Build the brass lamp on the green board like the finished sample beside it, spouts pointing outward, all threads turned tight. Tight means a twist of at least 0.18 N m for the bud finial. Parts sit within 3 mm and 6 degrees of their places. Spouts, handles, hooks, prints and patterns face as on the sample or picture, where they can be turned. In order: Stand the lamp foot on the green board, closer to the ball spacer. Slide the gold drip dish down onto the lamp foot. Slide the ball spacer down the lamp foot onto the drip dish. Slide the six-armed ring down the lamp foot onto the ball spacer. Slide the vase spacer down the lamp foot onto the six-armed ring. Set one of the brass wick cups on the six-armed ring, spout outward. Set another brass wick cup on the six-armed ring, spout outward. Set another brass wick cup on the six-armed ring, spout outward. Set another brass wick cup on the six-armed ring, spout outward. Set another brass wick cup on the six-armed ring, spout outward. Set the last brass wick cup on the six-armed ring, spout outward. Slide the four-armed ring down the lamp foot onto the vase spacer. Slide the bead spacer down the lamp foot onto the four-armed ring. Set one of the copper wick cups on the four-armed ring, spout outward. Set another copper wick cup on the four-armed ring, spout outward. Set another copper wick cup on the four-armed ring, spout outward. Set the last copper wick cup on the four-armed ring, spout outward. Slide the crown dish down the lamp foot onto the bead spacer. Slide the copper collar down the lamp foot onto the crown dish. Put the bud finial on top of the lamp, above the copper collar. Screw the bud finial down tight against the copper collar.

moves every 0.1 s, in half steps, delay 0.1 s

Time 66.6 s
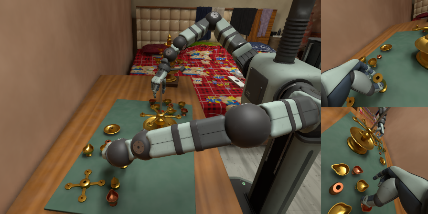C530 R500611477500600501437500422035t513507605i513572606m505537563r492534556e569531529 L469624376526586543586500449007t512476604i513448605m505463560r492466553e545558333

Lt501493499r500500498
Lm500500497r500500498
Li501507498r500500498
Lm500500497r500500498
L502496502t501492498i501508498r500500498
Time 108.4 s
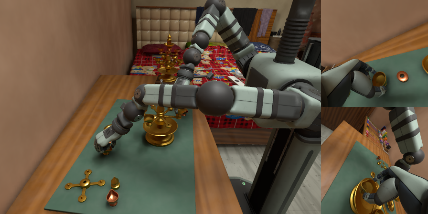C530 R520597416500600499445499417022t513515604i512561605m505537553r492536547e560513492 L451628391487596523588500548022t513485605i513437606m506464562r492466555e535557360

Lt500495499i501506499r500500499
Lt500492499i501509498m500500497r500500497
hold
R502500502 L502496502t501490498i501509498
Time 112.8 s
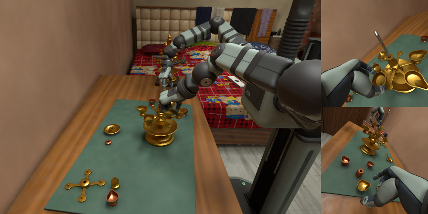C530 R512612495522597486445500417035t512506604i512572605m505536562r492534555e577537537 L508591399502597525599501487022t513485604i513439605m506462552r491464547e562533325

L502500498
L504502497
R501502494500496500500 L504512501
R498508488500490500500 L505522505
R492514481500484500500 L505526505
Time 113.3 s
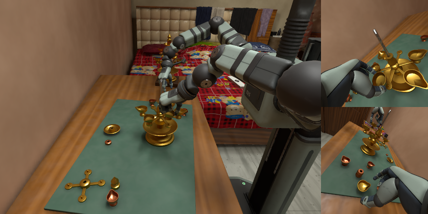C530 R511613494523596486448500415035t512506604i512572605m505536562r492534555e575537537 L509594400502597525599501487022t513485604i513439605m506462552r491464547e561534325

R489520476500480502500 L502524502
R493528477500482502500 L502520500
R498534482500486500500t500502500i500499500 L504516499t502490499i500508499
R506540489500492500500t500505500i500496500
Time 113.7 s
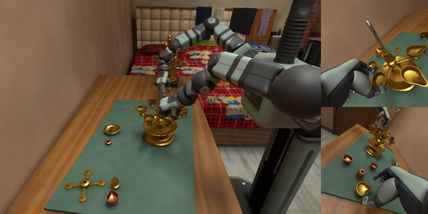C530 R509619490524597490459500409035t512506604i512572605m505536562r492534555e567539533 L509599400502597525599501487022t513485605i513439605m506462552r491464547e560536325

R511540492 L502500500
R511532496t500505500i500495500 Le496508499
R509520496t500504500i500495500
R505510497t500504500i500495500 Lt500492498i502510498
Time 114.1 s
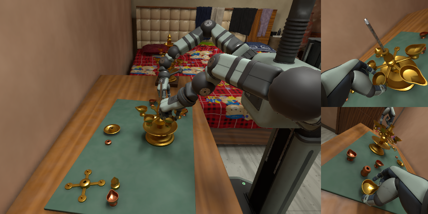C530 R511626489524597490460500408027t512512604i512566605m505536562r492534555e566541533 L509599400502597525599501487021t514484605i512438605m506462552r491464547e559537325

Rt500504500i500495500
Rt500504500i500494500
Rt500504500i500494500
Rt500501500i500497500
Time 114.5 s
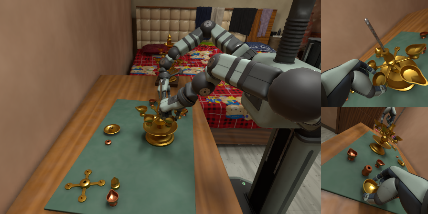C530 R511627488524597490460500408022t512514605i512562606m505536562r492534555e565542533 L509599400502597525599501487021t514484604i513439605m506462552r491464547e559537325

Rt500506499i501494499m500500499r500500499
R502498500t501509499i502492498m500500497r500500497
hold
Rt501510498i501490498m500500497
Rm500500497r500500498 L502502498
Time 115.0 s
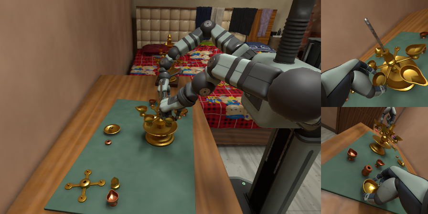C530 R511627489524597490460500408021t512515605i513561605m505536560r492534553e565542533 L509599400502597525599501487021t514485604i513439605m506462552r491464547e559537325

Rr500500498 L502506498t499493499i500506499
Rm500500497r500500498 Lt500498500i500502500
Lt500501500i500499500
Rm500500497r500500498
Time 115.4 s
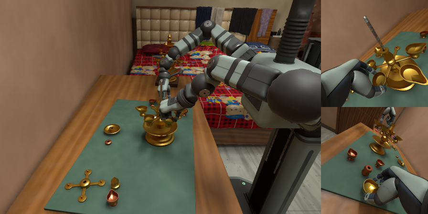C530 R511627489524597490460500408021t513515604i513561605m505536557r492534551e565542533 L509600400502597525599502487022t513485604i513438605m506462552r491464547e559537325

Lt500501500i500499500
Lt500501500
Rm500501499r500501498 L504496497t500503500i500497500
L503482495t500506500i500493500m500501503r500501502
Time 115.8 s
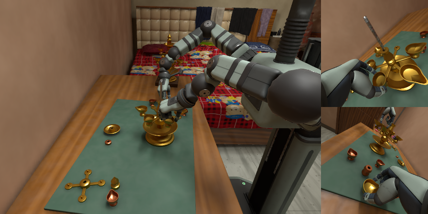C530 R511627489524597490460500408021t513515604i513561605m505536554r492534549e565542533 L509600400502597525599501487025t514486604i513437605m506462552r491464547e559537325

L503466493t500507500i500492500m500501505r501502505
L506450489t499505500r501502506
Rr499501499 L513442483m500500505r501501505
L525450481m500500505r500500504
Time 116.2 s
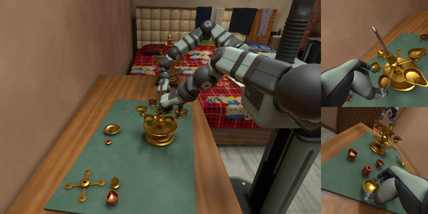C530 R511627489524597490460500408021t513515604i513561605m505537553r492535547e565542533 L510590398502597525599502487035t513493604i513429605m506463558r492466552e564533323

L533464483r500500503
L524480489m499501503
hold
hold
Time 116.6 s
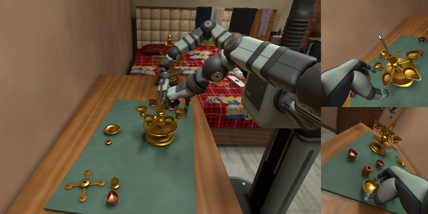C530 R511626488524597490460500408021t513515604i513561605m505537553r491536547e565542533 L514585396502597526599502487035t513494604i513428605m505463562r492466555e568532321

hold
hold
hold
L495506503500500498500
L483516507
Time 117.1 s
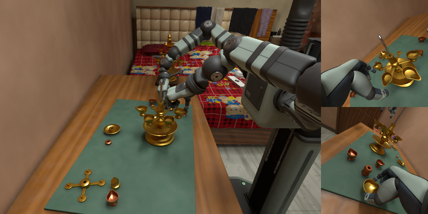C530 R511626488524597490460500408021t513515604i513561605m505537553r491536547e565542533 L514586396502597525599501487035t513494604i513428605m505464562r492466555e567532321

L476532513
L477544517502500498500t500498500i500501500
L487548515t500495500i500504500e466524515
L496544513
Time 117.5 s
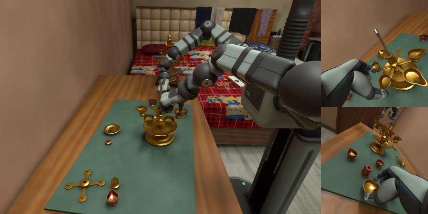C530 R511627489524597490460500408021t513515604i513561605m505537553r491536547e565542533 L509595399504597525599499487033t513492604i513429605m505464562r492466555e561535325

L504532507t500495500i500505500
L505520505t500496500i500505500
L504510501t500496500i500505500
L502504500t500496500i500505500
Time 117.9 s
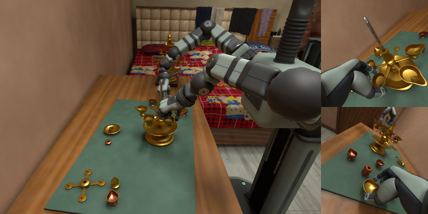C530 R511627489524597490460500408021t513515604i513561605m505537553r491536547e565542533 L509600401504597526599499487025t513487604i513435606m505464562r492466555e559537325

Lt500496500i500505500
Lt500496500i500506500
Lt500498500i500503500
Lt500493499i501507499m501500498r500500499
Lt500492498i501509498m501500497r500500497
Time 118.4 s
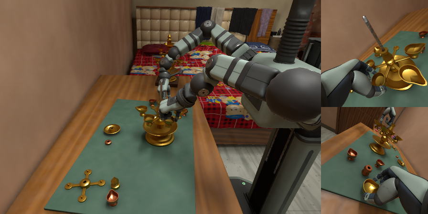C530 R511627489524597490460500408021t513515604i513561605m505537553r491536547e565542533 L509600401504597526599499487021t513485605i513438606m505464562r492466555e559537325

Lt500490498i501511498
Lm500500497
L504498499500502502500t501490499m500500497r500500498
L502498500500504502500r500500498
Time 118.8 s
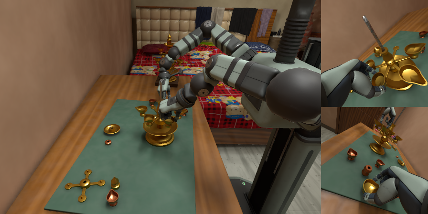C530 R511627489524597490460500408021t513515604i513561605m505537553r491536547e565542533 L509600401504597526599500486020t513484604i513439606m506464558r492466552e559537325

L502498498500504500500
L502498498500504500500m500500497r500500498
hold
Lr500500498
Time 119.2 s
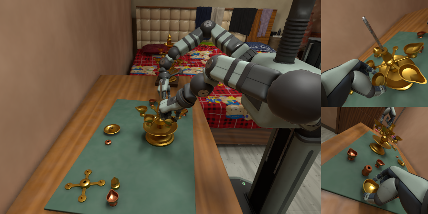C530 R511627489524597490460500408021t513515604i513561605m505537553r491536547e565542533 L509600401504597525599500484020t513484605i513439606m506464555r492466550e559538325

hold
Lm500499499r500499498
R502496500 Lt501493499i501507499r500499499
R502488500 Lt500498500i500502500m500500499r500500501
R502476498 Lt500501500i500499500m500501501
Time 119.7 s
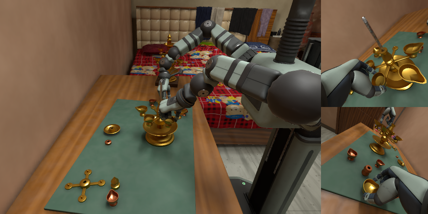C530 R511626489524597490460500408021t513515604i513561605m505537553r491536547e565542533 L509600401504597525599500484021t513485605i513439606m506463554r492465548e559538325

R502462487500506500500 Lm500501501r500501501
R499446474500514500500 Lt500501500i500499500
R496430458500522500500e524482505 Lt500501500
R493418446500528500500 L502496498t500503500i500497500
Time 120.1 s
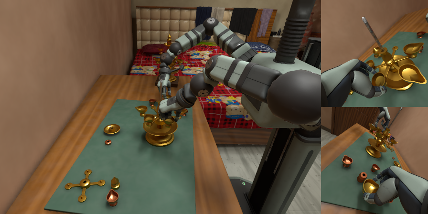C530 R510615484523597487451500413021t513515604i513561605m505537553r491536547e570537534 L509600401504597525599500484023t513486605i513437606m506464554r492466549e559538325

R492414440500532500500 L501486496t500506500i500493500m500500502r500500502
R491414434500536502500 L500474492t500501500i500499500m500500504r500500504
R491420433500536502500 L495460483502498500500t500502500i500498500m500500505r500500504
R488424431500536500500 L482448473504496499500t500499500m500500505r500500504
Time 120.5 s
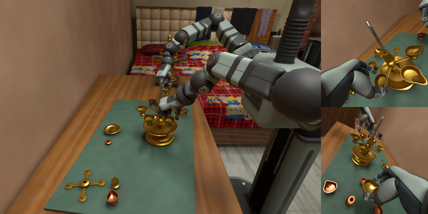C530 R508598470518597482431500427021t513515604i513561605m505537553r491536547e574531532 L508595399504596526599500484028t513489605i513433606m506464558r492467552e561536324

R484436430500538500500 L459446457506492499500m500499504
R479446427500538500500 L438452443510488498500r500500502
R478458431500538500500 L424474434512482500500
R477468437500538500500 L418496429514476499500m500500501e495530485
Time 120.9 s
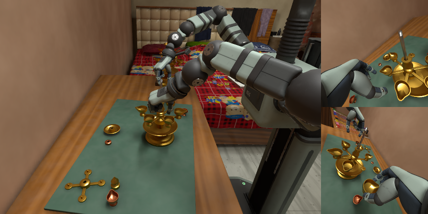C530 R504586455513597478414500449021t513515604i513561605m505537553r491536547e572522523 L496586389503595533600500493028t513489605i512432606m506463562r492467555e564537320

R482478449498538500500 L418520429512472500500
R483486456498538502500 L421534430511470502500
R482492463500538502500 L425544431509470502500
R483496467500538500500 L427546433509468502500
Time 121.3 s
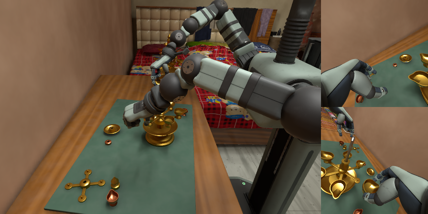C530 R499583445506597475403499474021t513515604i513561605m505537553r491536547e568515511 L479592374495592540599499513028t513489605i512432606m506463562r492467555e562543318

R484500471500538500500t502509499 L429550433509466502500
R486504472500536500500 L430552434507466505500
R487512476500534500500e475494444 L430552434507464505500
R489520478500530502500 L432552436507464505500
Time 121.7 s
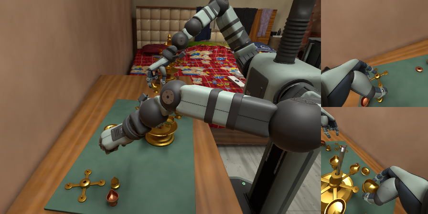C530 R496585439500597474400500500022t514515604i513561605m505537553r491536547e565512499 L463604359483589543593499538028t513489605i512432606m506463562r492467555e557550320

R493526483500520502500 L435554442507466503500
R497528486500512500500 L439556449505468503500
R499518494 L453550469503476504500
R502506500500502500500 L469538490501486504500
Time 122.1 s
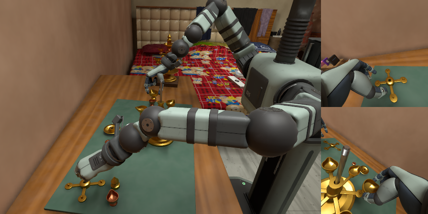C530 R494590435497597475401500511022t514515604i513561605m505537553r491536547e561513493 L450615348472587541582499557028t513489605i512432606m506463562r492467555e550556326

R503498504 L488518500500494502500
L498504502
Rt500510498
hold
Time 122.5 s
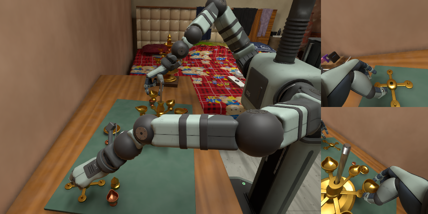C530 R494590436497597475401499511022t514515604i513561605m505537553r491536547e561513493 L448618348471587541581500559028t513489605i512432606m506463562r492467555e548558328

hold
hold
hold
R503500505 L503496504
L503496505
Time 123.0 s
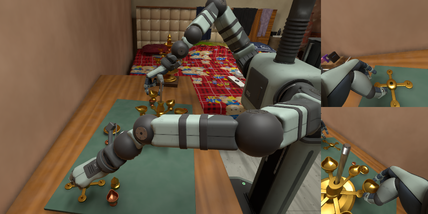C530 R494590436497597475401499511021t513515604i513561605m505537553r491536547e561513493 L448618348471587541581500559028t513489605i512432606m506463562r492467555e548558328

hold
hold
hold
R502510498
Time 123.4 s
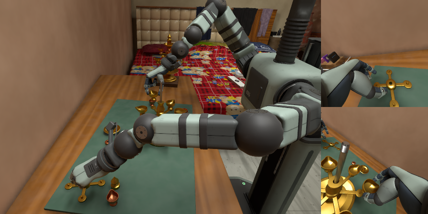C530 R494590436497597475401499511021t513515604i513561605m505537553r491536547e561513493 L448618349471587541581500559028t513489605i512432606m506463562r492467555e548558328

R503522493
R503526495t499509499
R502524498
R502520502
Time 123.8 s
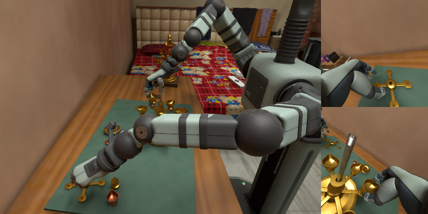C530 R494595435497597475401500511021t513515604i513561605m505537553r491536547e558514491 L448618349471587541581500559028t513489605i512432606m506463562r492467555e548558328

R502514502
hold
R502502502t501510499
hold
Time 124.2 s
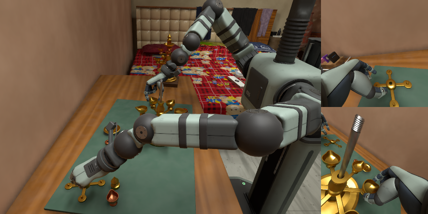C530 R494597435497597475401500511022t512515604i513561605m505537553r491536547e557515491 L448618349471587541581500559028t513489605i512432606m506463562r492467555e548558328

hold
R502502502t502512498i502489498 L499508506
R502506502t501511498i501490498 L496518511
Rt500504500i500496500 L491534518500498502500
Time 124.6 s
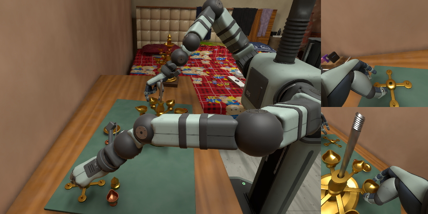C530 R494598435497597475401499511021t512515605i513561605m505537553r491536547e557516491 L447619349471587541581500559028t513489605i512432606m506463562r492467555e547559329

Rt500499500i499500500 L488544521e478536523
Ri500501500 L488544523
Rt500499500 L491534518t500498500i500502500
R503496504t500499500i501501500 L495524513t500495500i500506500
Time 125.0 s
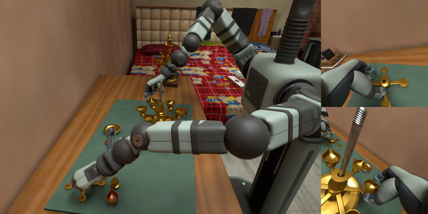C530 R494599435497597475401500511024t512513605i512562606m505537553r491536547e557516491 L444628353470586541580500560028t513489605i512432606m506463562r492467555e544565332

R503494504t500497500i500503500 L498516509
R503482505t500494500i500508500m500499503r500499502 L499506506t500495500i500506500
R504468509t500499500i500502500m500499505r500499504 Lt500495500i500507500
R506456519498500500500i500501500m500499506r501498505 Lt500495500i500507500
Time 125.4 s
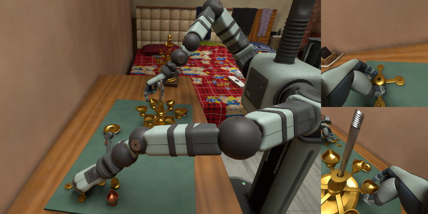C530 R494596435497597475401499511029t512510605i512567606m505537554r491535548e559514492 L443631355470586540580500560020t513484605i513439606m506463562r492467555e543566334

R507450535496498501500m500500505r501498505 Lt499495500i500507500
R513460563492494500500m500500504r500499504 Lt499498499i500502499
R518474588488490500500r500500504 Lt500494499i501509498
R523490604484486501500m500500502 Lt501488497i502515496m500500497r500500498
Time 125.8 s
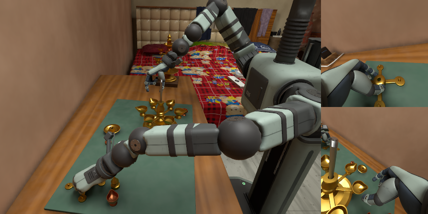C530 R496587445497596471400500508027t512511605i513566606m505536561r492533553e567514507 L443631354470586541580500560016t513482605i512442606m506463562r492467555e543566334

R529504606484484499500e551564633 Lt502483495i503519494
R536526599484484499500e551580624 Lt502482495r500500497
R541548592484484499500 Lt502482495i503518494m500500497
R543562583485484499500 Lr500500498
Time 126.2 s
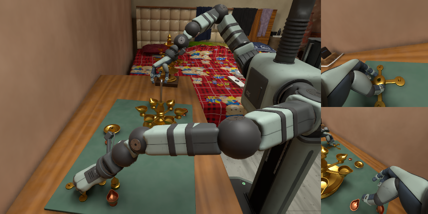C530 R502590466501591459400500497027t512511605i513566606m505536562r492534555e579530534 L443631355470586540580500560014t513481604i513444606m506463559r492467553e543566334

R544570575487486498500 Lm500500497r500500498
R541578563489488498500
R539580551492490500500e542606545 Lm500500497r500500498
R529568531496494499500e526586529
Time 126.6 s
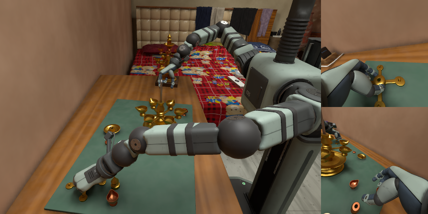C530 R510606481506587451401500487027t512511605i513566606m505536562r492534556e590552548 L443631355470586540580500560014t513481604i513444606m506463556r492467550e543566334

R521550512e511546512 Lm500500498r500499498
R511526502500498500500
Lm500499498
R502498498500500500500
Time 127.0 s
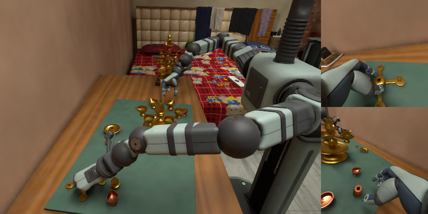C530 R513615484507586450401500485027t512511605i513566606m505536562r492534556e592559549 L443631355470586540580500560014t513481604i513444606m506463554r492466548e543566334

Lr500499499
hold
hold
hold
hold
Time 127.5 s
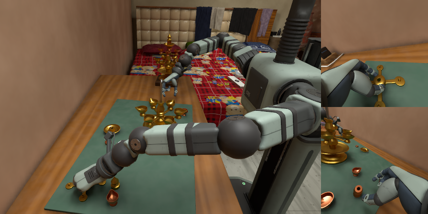C530 R513615484508586450401500485027t512511605i513566606m505536562r492534556e592559549 L443631355470586540580500560015t513481604i513444606m506462552r492465547e543566334

R504496499 L504496497
L503496495
hold
R502498500
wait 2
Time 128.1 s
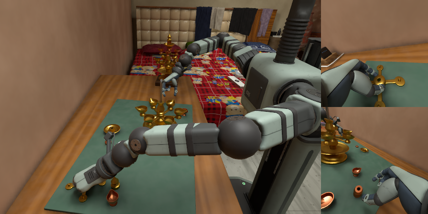C530 R513615483508586450401500485027t512511605i513566606m505536562r492534556e592559549 L443631354470586540580500560015t513481604i513444606m506462552r492465547e543566334

L504488499
L506474501
L514456507
L525440513500502500500
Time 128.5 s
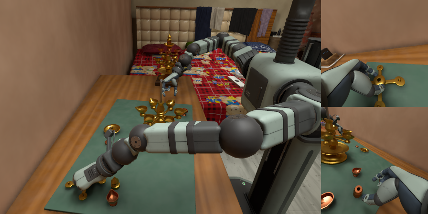C530 R513615483508586450401500485027t512511605i513566606m505536562r492534556e592559549 L444627355470586540580500560015t513481604i513444606m506462552r492465547e544564333

L541424520
L551412529500502500500
L556410534500502500500
L556408536500504500500e525458483
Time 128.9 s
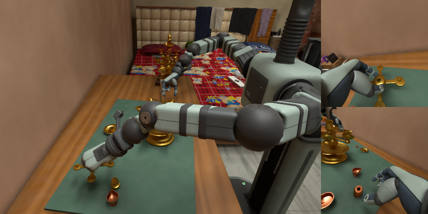C530 R513615483508586450401500485027t512511605i513566606m505536562r492534556e592559549 L454610361470586541581501559015t513481604i513444606m506462552r492465547e550553327

L554408536500506500500
L551408539502506500500
L549408541502506500500
L549410543500506500500
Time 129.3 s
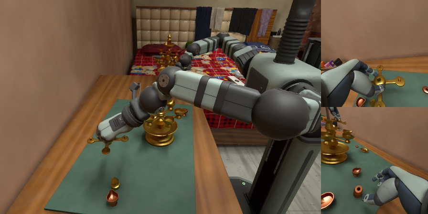C530 R513615483508586450401500485027t512511605i513566606m505536562r492534556e592559549 L464591369471586542583500555015t513481604i513444606m506462552r492465547e555544325

L552410547500508500500
L555416548500510500500
L560422553500510500500
L564432557500510500500e513468512
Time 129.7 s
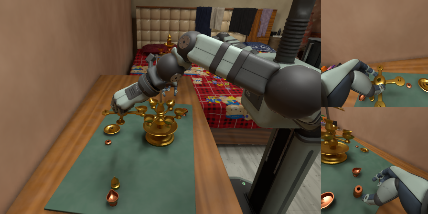C530 R513615484508586450401500485027t512511605i513566606m505536562r492534556e592559549 L475573380474586544587501550015t513481604i513444606m506462552r492465547e559534328

L569442560502510500500e517464513
L574450563502510500500e526452517
L578458566500510500500e533442524
L579466570500510500500e536442529
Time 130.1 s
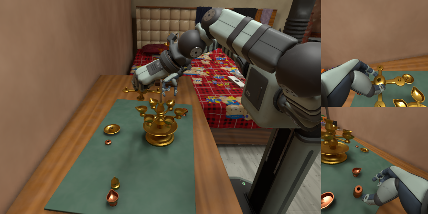C530 R513615484508586450401500485027t512511605i513566606m505536562r492534556e592558549 L490562393477585547590501544015t513481604i513444606m506462552r492465547e564524331

L573476571500510500500e529450533
L562486567500508500500t503482495r499499499e517464533
L542500555502506500500e502478530
L520510537502504500500e490492522
